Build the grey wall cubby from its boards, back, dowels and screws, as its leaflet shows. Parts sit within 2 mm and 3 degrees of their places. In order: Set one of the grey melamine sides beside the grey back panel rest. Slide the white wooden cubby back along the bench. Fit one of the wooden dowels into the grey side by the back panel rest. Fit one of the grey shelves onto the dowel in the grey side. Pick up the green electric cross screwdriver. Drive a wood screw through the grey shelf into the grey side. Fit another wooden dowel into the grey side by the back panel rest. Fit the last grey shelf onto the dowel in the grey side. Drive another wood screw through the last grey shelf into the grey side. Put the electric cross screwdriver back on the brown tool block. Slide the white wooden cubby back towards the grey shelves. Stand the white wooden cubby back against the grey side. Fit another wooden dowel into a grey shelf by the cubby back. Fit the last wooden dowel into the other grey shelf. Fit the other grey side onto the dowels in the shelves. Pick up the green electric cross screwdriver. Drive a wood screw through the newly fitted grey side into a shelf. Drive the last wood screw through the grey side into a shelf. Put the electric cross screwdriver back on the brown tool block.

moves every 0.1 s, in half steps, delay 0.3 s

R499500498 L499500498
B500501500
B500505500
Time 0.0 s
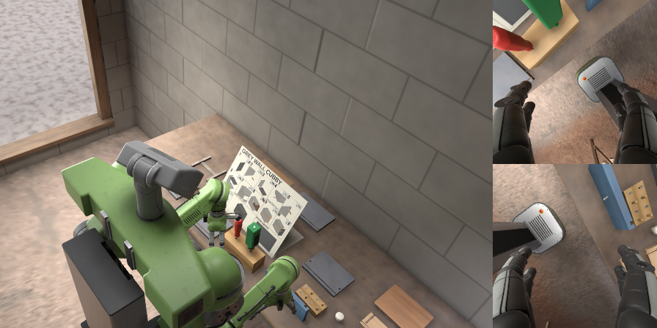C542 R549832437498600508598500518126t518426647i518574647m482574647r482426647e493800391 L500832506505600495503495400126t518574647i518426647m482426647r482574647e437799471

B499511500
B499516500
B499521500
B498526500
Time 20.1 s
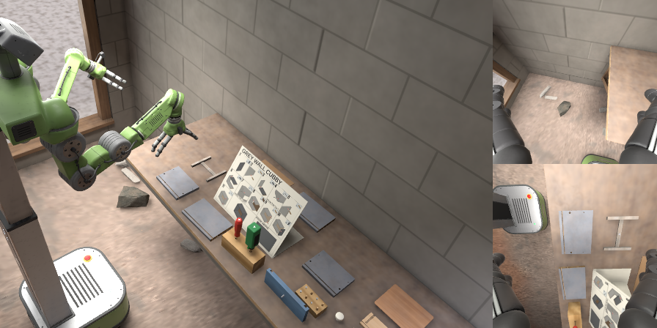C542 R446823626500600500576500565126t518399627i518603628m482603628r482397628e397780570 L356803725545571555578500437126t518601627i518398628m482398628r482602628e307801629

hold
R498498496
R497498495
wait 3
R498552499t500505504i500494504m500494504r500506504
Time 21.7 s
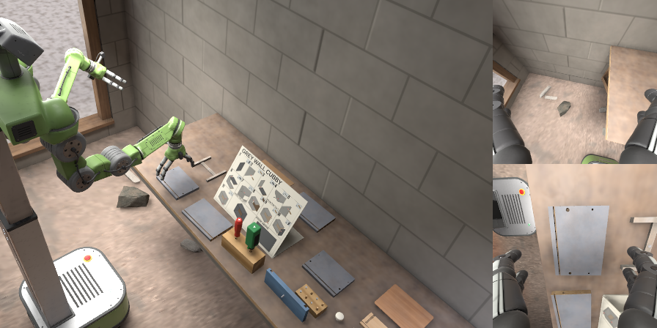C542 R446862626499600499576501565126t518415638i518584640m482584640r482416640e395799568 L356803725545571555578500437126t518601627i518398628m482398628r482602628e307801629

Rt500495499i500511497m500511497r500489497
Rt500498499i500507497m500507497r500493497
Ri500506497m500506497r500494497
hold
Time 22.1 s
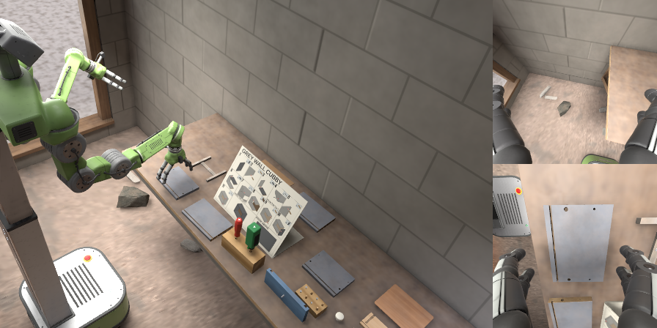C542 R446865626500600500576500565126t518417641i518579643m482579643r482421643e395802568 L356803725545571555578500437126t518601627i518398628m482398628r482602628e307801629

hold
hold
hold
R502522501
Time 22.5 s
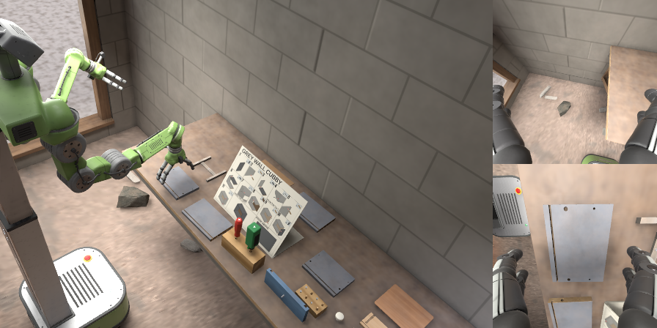C542 R446865626500600500576500565126t518415640i518585640m482585640r482415640e395802568 L356803725545571555578500437126t518601627i518398628m482398628r482602628e307801629

R506546502500502500500
R506552502
R504546501501502498500
R501540498
R498532499
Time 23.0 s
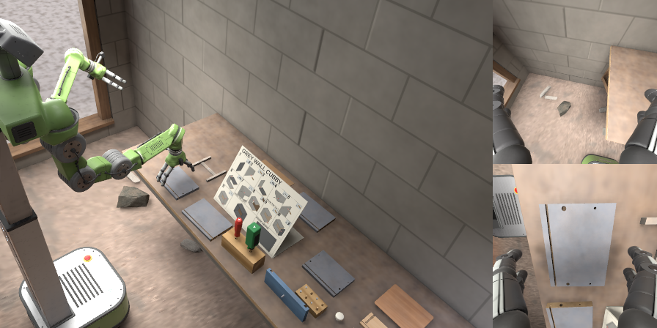C542 R447870626500600500576501565126t518415640i518585640m482585640r482415640e396803569 L355803725545570555578500437126t518601627i518398628m482398628r482602628e307801629

R498518499
hold
hold
hold
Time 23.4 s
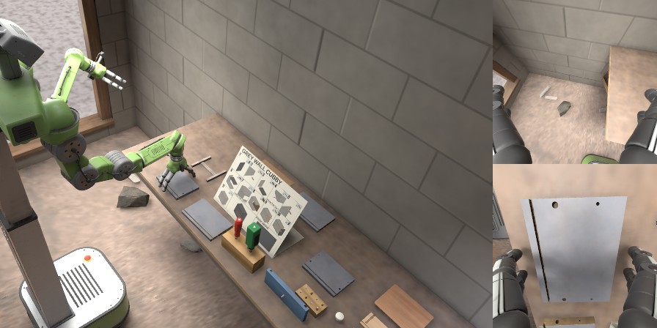C542 R447879627500600500577500564126t518415640i518585640m482585640r482415640e396805570 L356803725545571555578500437126t518601627i518398628m482398628r482602628e307801629

Rt500504503i500497502m500497502r500503502
Rt500506504i500495503m500495503r500505503
Ri500495503m500495503r500505503
Rt500504502i500495503m500495503r500505503
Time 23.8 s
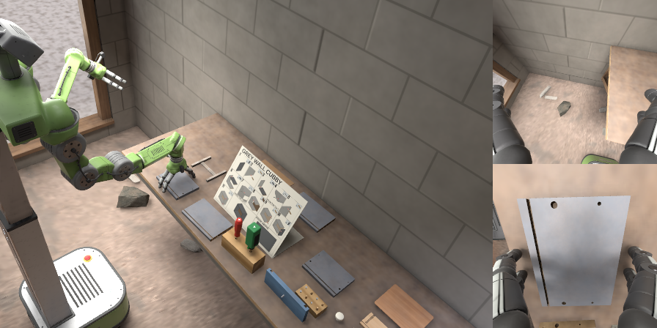C542 R447880627500600500577500564126t518415640i518585640m482585640r482415640e396805570 L356803725545571555578500437126t518601627i518398628m482398628r482602628e307801629

Rt500503502i500496503m500496503r500504503
Ri500496503m500496503r500504503
Rt500502501i500495503m500495503r500505503
Rt500503501i500493502m500493502r500507502
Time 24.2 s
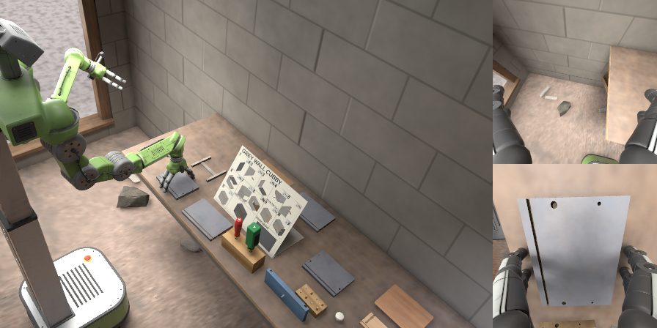C542 R447880627500600500577500564126t518421644i518580643m482580643r482420643e396805570 L356803725545571555578500437126t518601627i518398628m482398628r482602628e307801629

Rt500503501i500493501m500493501r500507501
Rt500503501
Rt500503500i500500501m500500501r500501500
Rt500504501i500501501m500501501r500500501
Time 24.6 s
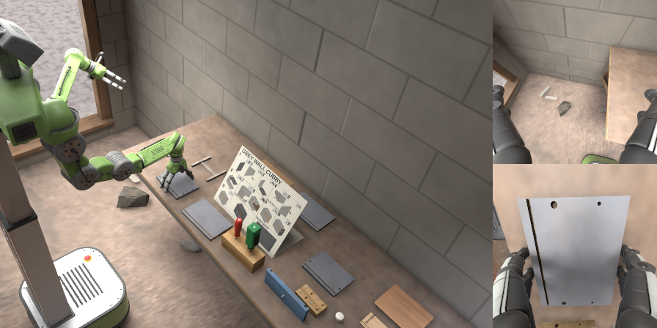C542 R447880627500600500577500564126t518425646i518573646m482573646r482427646e396805570 L356803725545571555578500437126t518601627i518398628m482398628r482602628e307801629

Rt500506501
Rt500508503i500484504m500485504r500516504
Rt500525505i500457505m500457505r500542505
Rt500542504i500433498m500433498r500565498
Rt500548502i500429494m500429494r500571494
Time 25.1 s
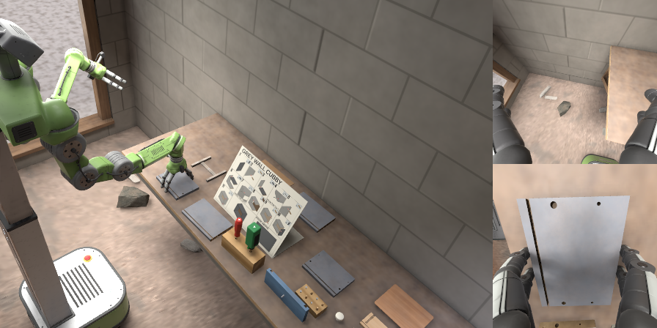C542 R447880627500600500577500564126t518428646i518574647m482574647r482427646e396805569 L356803725545571555578500437126t518601627i518398628m482398628r482602628e307801629

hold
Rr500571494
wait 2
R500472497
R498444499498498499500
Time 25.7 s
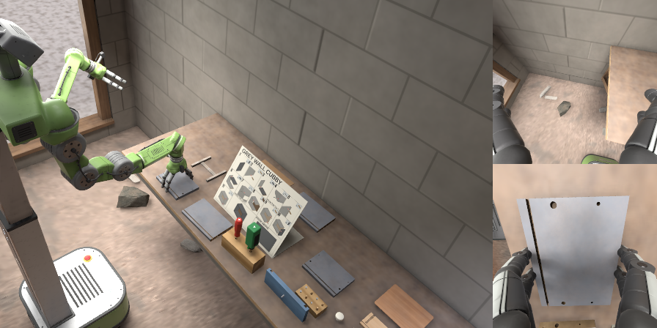C542 R447880627500600500577500564123t518430647i518569647m482569647r482430647e396805570 L356803725545571555578500437126t518601627i518398628m482398628r482602628e307801629

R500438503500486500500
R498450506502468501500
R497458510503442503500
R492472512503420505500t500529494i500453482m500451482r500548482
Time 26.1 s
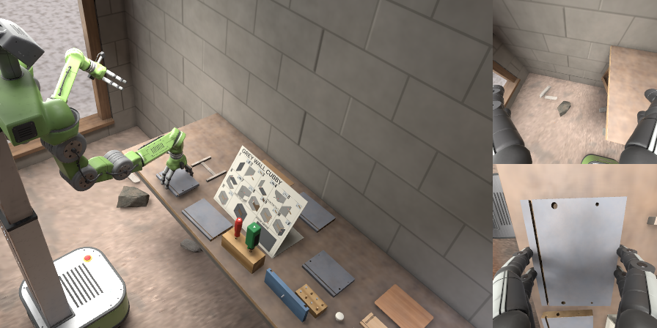C542 R447873627500600500576500566123t518430647i518569648m482569647r482430647e396804569 L356803725545571555578500437126t518601627i518398628m482398628r482602628e307801629

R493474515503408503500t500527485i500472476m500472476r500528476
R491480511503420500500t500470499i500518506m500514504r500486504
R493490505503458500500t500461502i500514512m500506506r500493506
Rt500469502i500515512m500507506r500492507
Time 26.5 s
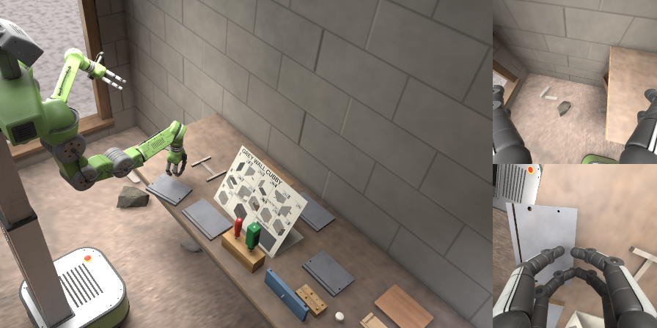C542 R446865629498600502536499593002t518480647i518498638m482506642r482495642e397801570 L355803725545571555578500437126t518601627i518398628m482398628r482602628e307801629

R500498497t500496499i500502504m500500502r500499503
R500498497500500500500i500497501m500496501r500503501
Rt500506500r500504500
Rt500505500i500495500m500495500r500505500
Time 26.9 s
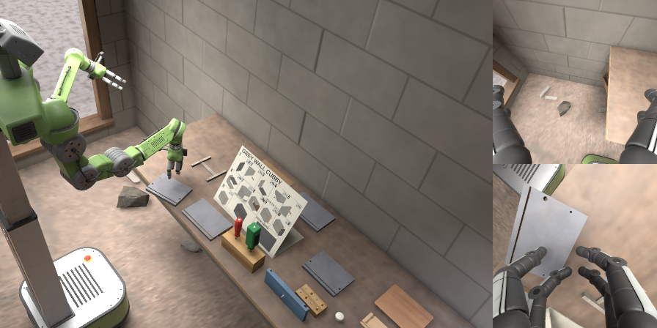C542 R445864631497600502509498600044t518450647i518510646m482513646r482487646e396802571 L356803725545571555578500437126t518601627i518398628m482398628r482602628e307801629

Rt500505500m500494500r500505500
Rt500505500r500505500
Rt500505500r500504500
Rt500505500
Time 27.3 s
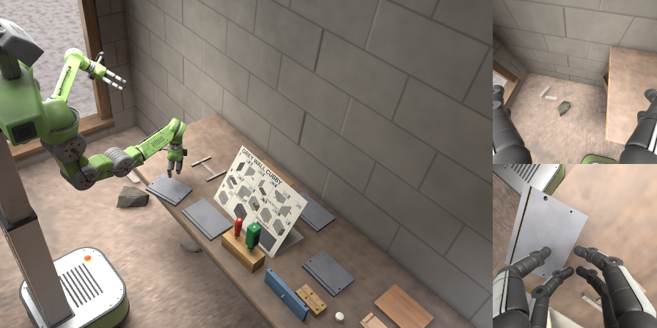C542 R445864631497600502509498600033t518457647i518506647m482508647r482491647e396801571 L356803725545571555578500437126t518601627i518398628m482398628r482602628e307801629

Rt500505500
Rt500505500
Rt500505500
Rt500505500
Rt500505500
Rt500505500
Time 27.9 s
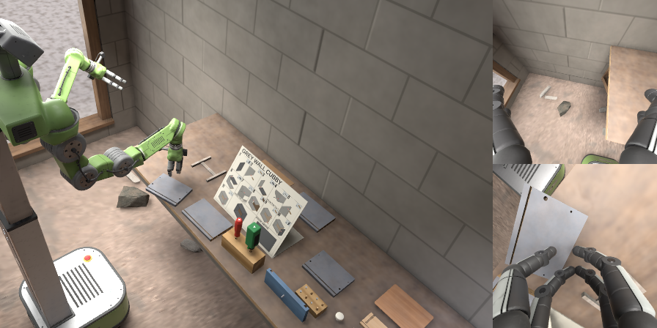C542 R445864631497600502509498600023t518466647i518504647m482507648r482493648e396801571 L356803725545571555578500437126t518601627i518398628m482398628r482602628e307801629

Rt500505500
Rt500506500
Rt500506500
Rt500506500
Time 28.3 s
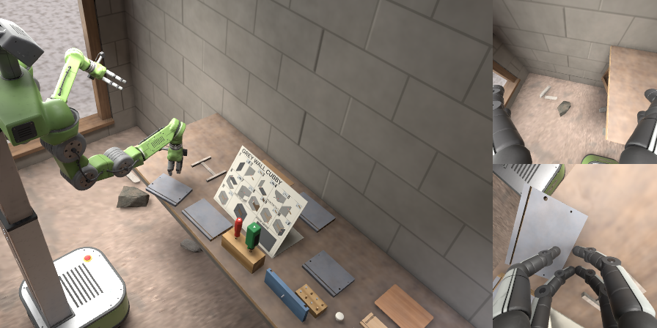C542 R445864631497600502509498600017t518472647i518504647m482507648r482493648e396801571 L356803725545571555578500437126t518601627i518398628m482398628r482602628e307801629

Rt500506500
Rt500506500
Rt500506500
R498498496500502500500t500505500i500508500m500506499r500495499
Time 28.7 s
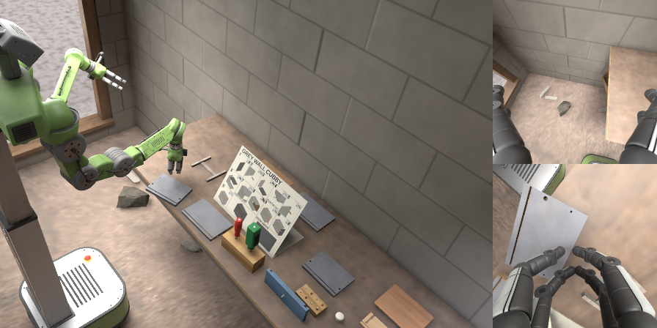C542 R445864631497600502509498600009t518479647i518504647m482507648r482493648e396801571 L356803725545571555578500437126t518601627i518398628m482398628r482602628e307801629

R496494480500524500500t500498500i500513500m500511499r500489499
R494488458502550501500t500490500i500518500m500516499r500484499
R478508431498560499500t500485500i500519500m500518500r500481500
R459534409494558495500t500483500i500519500m500519500r500481500
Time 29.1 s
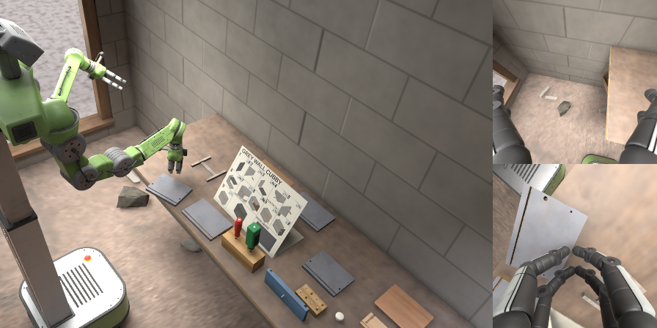C542 R445864631497600502509498600003t518486647i518505647m482507648r482493647e396801571 L356803725545571555578500437126t518601627i518398628m482398628r482602628e307801629

R465534430493538496500t500482500i500519500m500519500r500481500
R485514471t500482500i500519500m500519500r500481500
R498504496499502502500t500482500i500519500m500519500r500481500
Rt500482500i500519500m500519500r500481500
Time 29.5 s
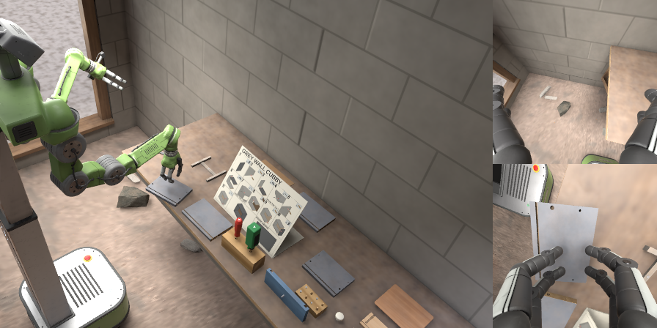C542 R441866617500600502548499588038t518472647i518527647m482526647r482473647e388805559 L356803725545571555578500437126t518601627i518398628m482398628r482602628e307801629

Rt500482499i500519499m500519499r500481499
Rt500482499i500519499m500519499r500481499
Rt500483500i500519500m500519500r500481500
Rt500485498i500519497m500518497r500482497
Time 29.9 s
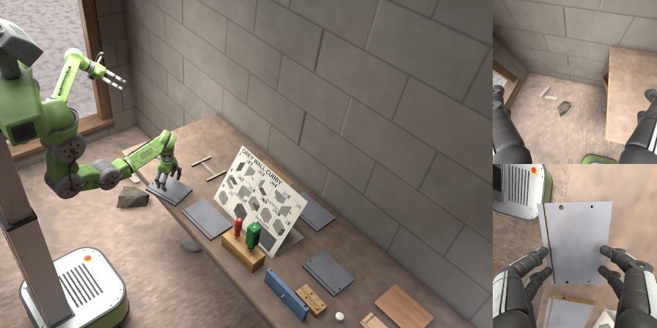C542 R439868614500600500553500585084t518449647i518549647m482549647r482451647e386806557 L356803725544571555578500437126t518601627i518398628m482398628r482602628e307801629

R498498499t500485494i500517493m500517493r500483493
Rt500488493
hold
Rt500496498
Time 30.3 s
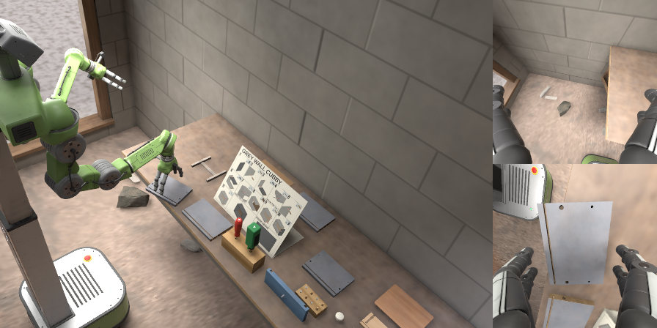C542 R439868614500600500553500585126t518427646i518574646m482574647r482426646e386806557 L355803725545570555578500437126t518601627i518398628m482398628r482602628e307801629

Ri500502499
Ri500501500
hold
hold
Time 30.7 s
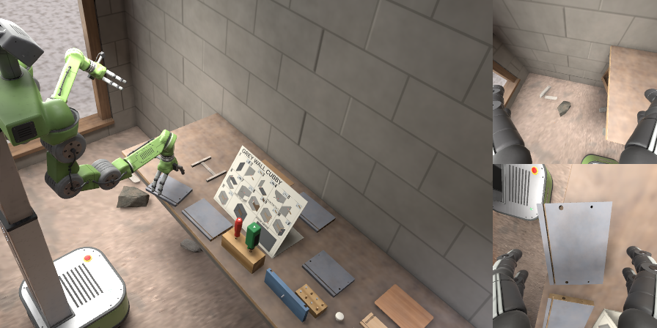C542 R439868614500600500553500585126t518415640i518584640m482584640r482416640e386806557 L356803725545571555578500437126t518601627i518398628m482398628r482602628e307801629

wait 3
R498528499
R499554502
R500558500
R500546500
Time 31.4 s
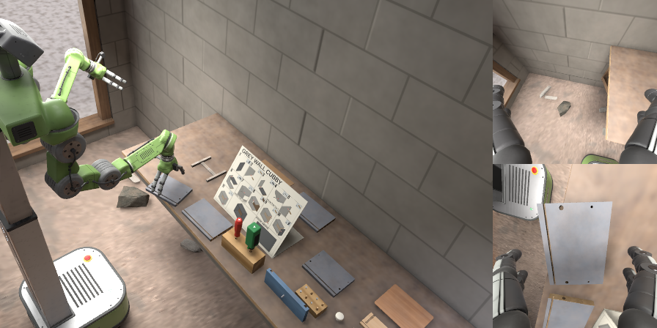C542 R439868614500600500553500585126t518414640i518585640m482585640r482415640e386806557 L356803725545571555578500437126t518601627i518398628m482398628r482602628e307801629

R500528497
hold
hold
R497498497
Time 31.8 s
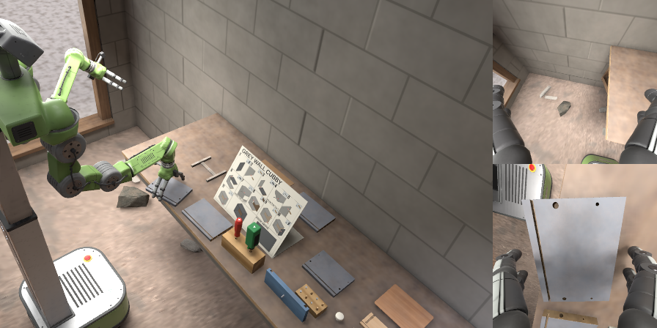C542 R439879614499600500553500585126t518414640i518585640m482585640r482415640e387810558 L356803725545571555578500437126t518601627i518398628m482398628r482602628e307801629

Rt500504502i500497502m500498501r500501501
Rt500506504i500495504m500496503r500504503
Ri500495504
Rt500504503i500494504m500496503r500505503
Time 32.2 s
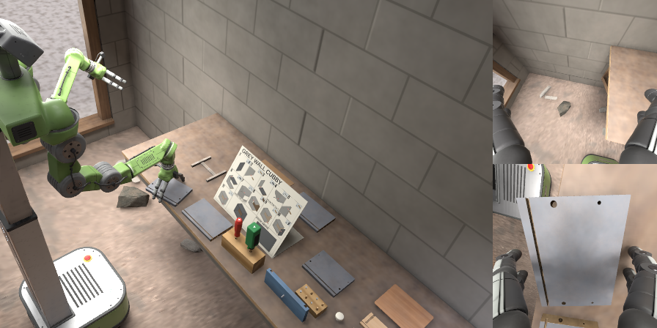C542 R439880614500600500553500585126t518414640i518585640m482585640r482415640e387810558 L356803725545571555578500437126t518601627i518398628m482398628r482602628e307801629

Rt500504502i500492504m500495503r500505503
Ri500491503m500494503r500505503
Rt500503502i500492502m500494503r500504503
Rt500502501m500495502r500505502
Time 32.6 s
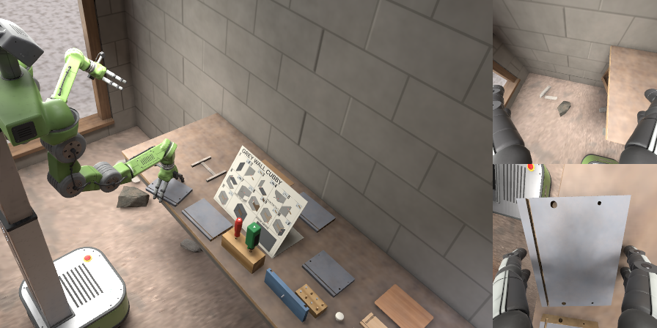C542 R439881614500600500553500585126t518420644i518580644m482581643r482419643e387810558 L356803725545571555578500437126t518601627i518398628m482398628r482602628e307801629

Rt500503501i500500501m500496501r500506501
Rt500504501i500501500m500496501r500506501
Rt500504500m500494500r500501500
Rt500504500m500499500
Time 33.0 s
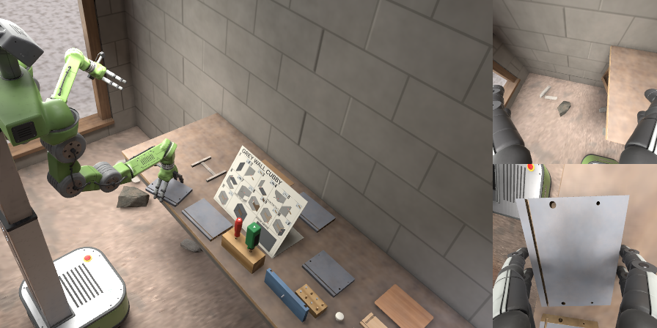C542 R439880614500600500553500585126t518424646i518572646m482575646r482424646e387810558 L356803725545571555578500437126t518601627i518398628m482398628r482602628e307801629

Rt500507503i500487504m500487504r500514504
Rt500525506i500460506m500461506r500542505
Rt500542505i500435501m500435500r500564499
Rt500548502i500429496m500429495r500570494
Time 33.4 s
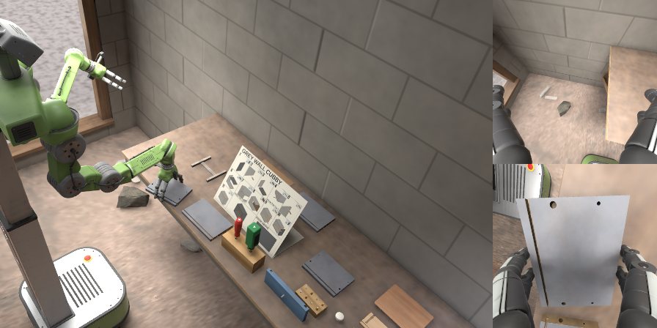C542 R439881614500600500553500585126t518428646i518574646m482572646r482427646e386810558 L356803725545571555578500437126t518601627i518398628m482398628r482602628e307801629

Rt500547502
R500500497498500499500
Rr500569494
hold
hold
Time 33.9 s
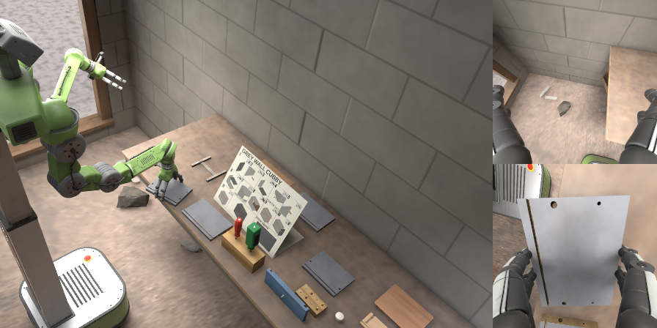C542 R439880614500600500553500585124t518431648i518570647m482570647r482431647e387810558 L356803725545571555578500437126t518601627i518398628m482398628r482602628e307801629

hold
R498474499
R498448499500498500500
R499438507500480500500
R497444513500458503500
R495454522502436504500
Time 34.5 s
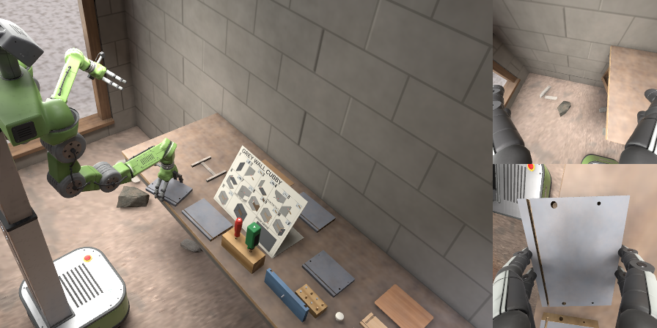C542 R439879614500600500553500585124t518431648i518570647m482570647r482431647e386810557 L356803725545571555578500437126t518601627i518398628m482398628r482602628e307801629

R495468527502422504500
R495476530503414503500
R496480529503412503500e513502525 Le502498501
R502482523503424500500
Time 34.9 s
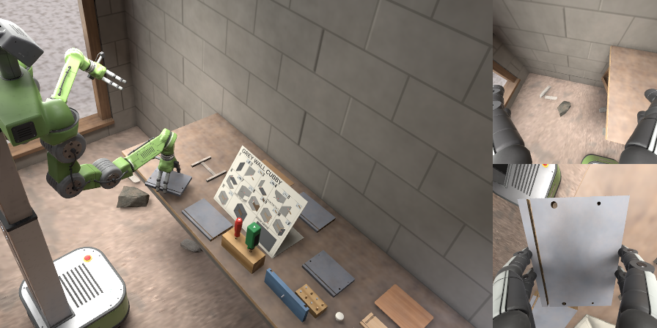C542 R438867617499600501526500597124t518431648i518570647m482570647r482431647e387806559 L356803725545570555578500437126t518601627i518398628m482398628r482602628e307801629

R506486518503440497500
R507494517501462496500
R508504518501478496500
R509516526501474496500
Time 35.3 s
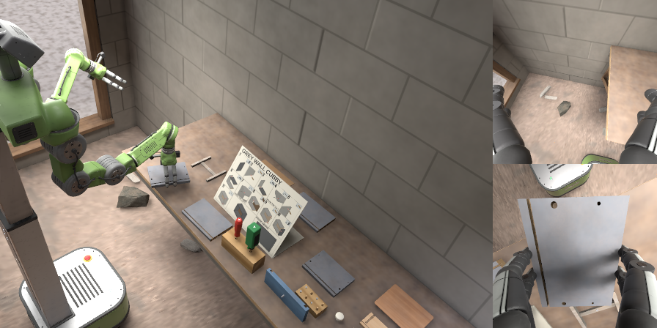C542 R438863623497600501464498593124t518431648i518570647m482570647r482431647e390806564 L356804725544571555578500437126t518601627i518398628m482398628r482602628e307801629

R506530536501462496500
R500540543500452497500
R496546541500450500500
R496544529501462498500
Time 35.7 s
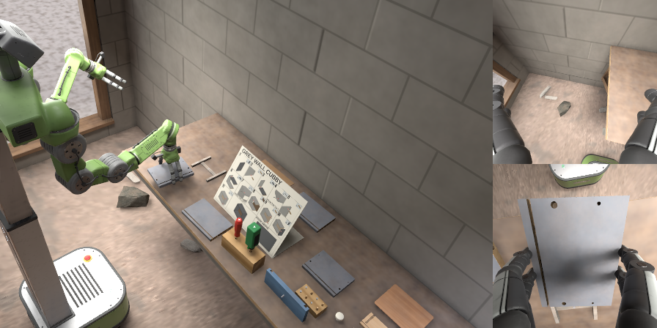C542 R440865628499600501441499581124t518431648i518570647m482570647r482431647e392806568 L356803725545571555578500437126t518601627i518398628m482398628r482602628e307801629

R497538513501480498500
R497532503
R498526499
R498516496
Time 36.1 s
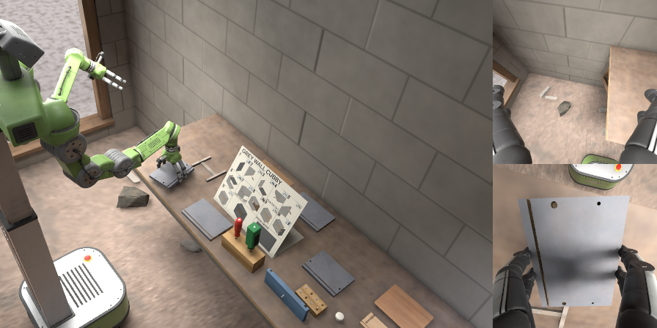C542 R440875637500600500418500557124t518431648i518570647m482570647r482431647e394807575 L356803725544571555578500437126t518601627i518398628m482398628r482602628e307801629

hold
hold
hold
R500504497500498500500t500523504i500464505m500463505r500535504
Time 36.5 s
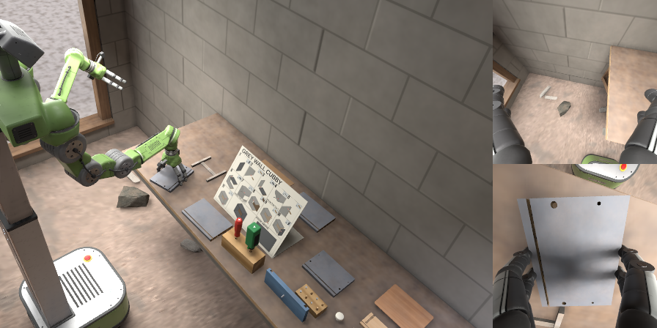C542 R440880638500600500416500555124t519431648i518570647m482570647r482431647e395808576 L355803725545570555578500437126t518601627i518398628m482398628r482602628e307801629

Rt499500500i500500501m500500501r500500501
Rt500499500i500501500m500501500r500499500
Rt500499500i500501500m500501500r500499500
Rt500499501i500501500m500501501r500499501
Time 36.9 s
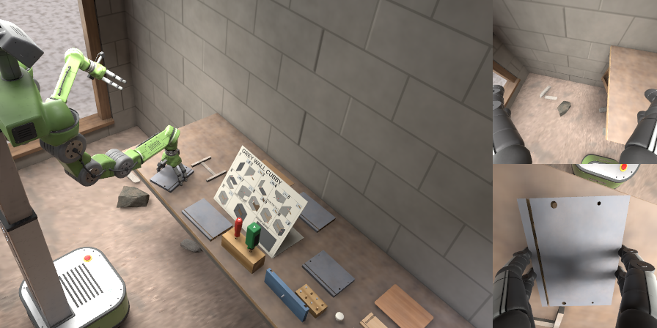C542 R440880638500600500416500554125t519430647i518571647m482570647r482431647e395808576 L355803725545571555578500437126t518601627i518398628m482398628r482602628e307801629

Rt500498500i500501499m500501500r500499500
Rt500491496i500508495m500507496r500491496
Rt500490494i500510494m500509495r500490495
Rt500490494m500509495r500489494
Rt500497498i500503499m500504498r500496498
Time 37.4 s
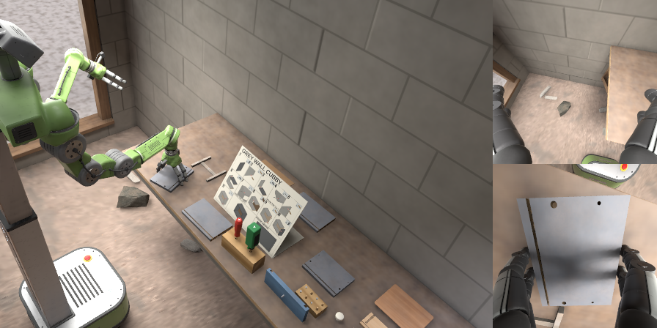C542 R440880638500600500416500554126t518426647i518574646m482575646r482427647e395808576 L355803725545571555578500437126t518601627i518398628m482398628r482602628e307801629

Rt500501500i500499501m500499500r500500499
Rm500499501r500502501
hold
hold
Rm500499500
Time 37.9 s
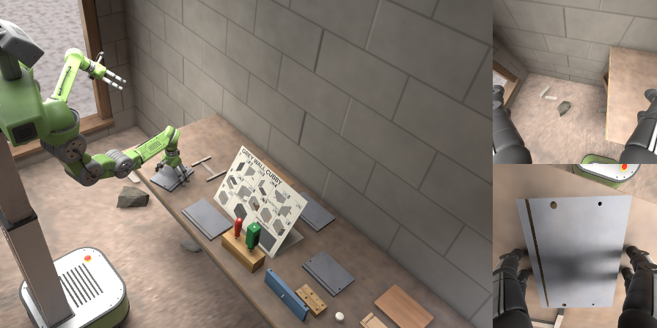C542 R440881637500600500416500554126t518417642i518582642m482582642r482418642e395808575 L356803725545571555578500437126t518601627i518398628m482398628r482602628e307801629

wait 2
R500470497t500504503i500493504m500493504r500506503 Lt500499501i500501501m500501501r500499501
R500442497501502498500t500510504i500488504m500489504r500511504
R502430494503508497500t500511504i500487504m500489504r500512504
R509428487503518497500t500509502i500489501m500490501r500509502
R519428474507536492500i500489501m500489501r500510501
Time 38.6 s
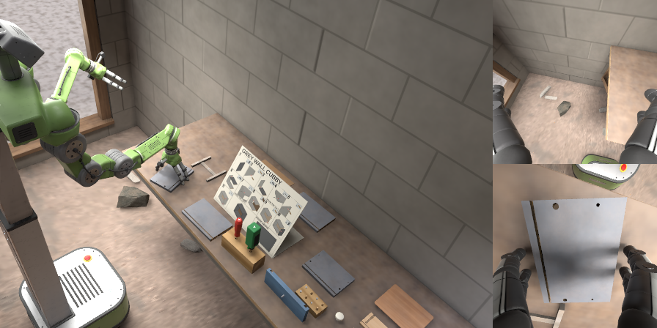C542 R440877638500600500416500554126t518420643i518579644m482578644r482421644e394808575 L356803725545571555578500437126t518600627i518398629m482398629r482602629e307801629

R530430465512556486500t500503500i500488500m500488500r500512500
R537430458517570486500t500504500i500488500m500488500r500512500
R539426455522576487500t500509500i500489500m500489500r500511500
R542424452525578487500t500511500i500489500m500488500r500512500
